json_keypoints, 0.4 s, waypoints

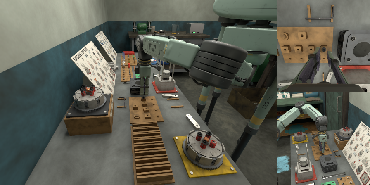R 460 -333 74, 0 0 -100, -59 -81 0, 20. Base. Camera 903 116 431, -58 -64 -51, -75 67 1
{"arm": {"points": [460.3, -333.2, 193.6, 471.6, -317.2, 73.5, 447.9, -349.4, 73.7]}, "base": [0.0, 0.0, 0.000]}

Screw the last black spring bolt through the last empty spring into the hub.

{"arm": {"points": [459.1, -332.1, 165.6, 471.5, -317.1, 45.5, 448.0, -349.5, 45.7]}, "base": [-0.1, 0.0, 0.000]}
